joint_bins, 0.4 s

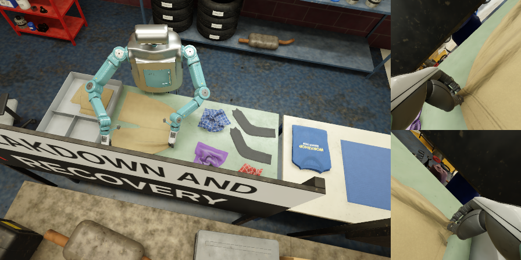R joints 59 46 -56 78 38 -59 44, 627 -361 43, 2 -1 -100, 98 -22 2, 0, tips 21 43 122, 22 59 126, 4 50 122. L joints 62 20 -66 78 31 -63 44, 610 83 27, 2 -1 -100, -98 22 -2, 0, tips 17 -41 123, 23 -56 125, 4 -54 124. Torso joints 305. Base. Camera 1310 122 1585, -46 8 -89, 8 100 5

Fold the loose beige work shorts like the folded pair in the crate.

121 152 136 179 125 108 149 0 129 129 127 128 128 128 128 128 128 125 139 131 158 120 116 139 0 128 128 128 128 128 128 128 128 128 128 128 128 128
